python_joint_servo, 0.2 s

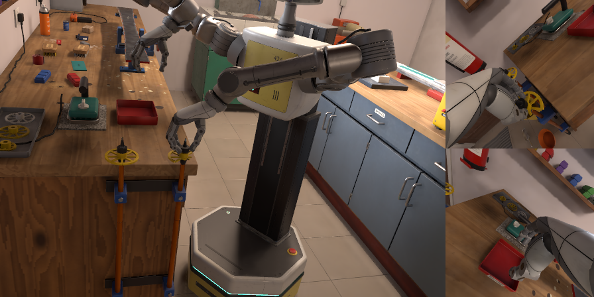R joints 93 88 -63 137 -97 99 -82, 429 -281 1057, 0 0 -100, 86 -50 0, 63, tips 12 11 134, 25 90 135, 6 91 135, -11 91 131. L joints 105 59 -105 104 -86 33 -156, 594 70 951, 0 0 -100, -72 69 0, 22, tips 15 -31 134, 25 -69 135, 7 -70 136, -11 -68 131. Torso joints 634. Base. Camera 1332 740 1450, -72 -53 -44, -64 76 14
right.servo_j([1.625, 1.536, -1.095, 2.395, -1.699, 1.735, -1.431])
right.gripper.move(0.063)
right.move_thumb(0.012, 0.011, 0.134)
right.move_index(0.025, 0.090, 0.135)
right.move_middle(0.006, 0.091, 0.135)
right.move_ring(-0.011, 0.091, 0.131)
left.servo_j([1.840, 1.030, -1.834, 1.812, -1.507, 0.571, -2.724])
left.gripper.move(0.022)
left.move_thumb(0.015, -0.031, 0.134)
left.move_index(0.025, -0.069, 0.135)
left.move_middle(0.007, -0.070, 0.136)
left.move_ring(-0.011, -0.068, 0.131)
torso.move(0.634)
base.move(0.000, 0.000, 0.000)

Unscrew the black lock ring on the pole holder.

right.move_thumb(0.012, 0.012, 0.134)
left.servo_j([1.869, 1.018, -1.854, 1.825, -1.571, 0.581, -2.592])
left.gripper.move(0.003)
left.move_thumb(0.019, -0.064, 0.120)
left.move_index(0.023, -0.051, 0.128)
left.move_middle(0.006, -0.061, 0.131)
left.move_ring(-0.011, -0.066, 0.131)
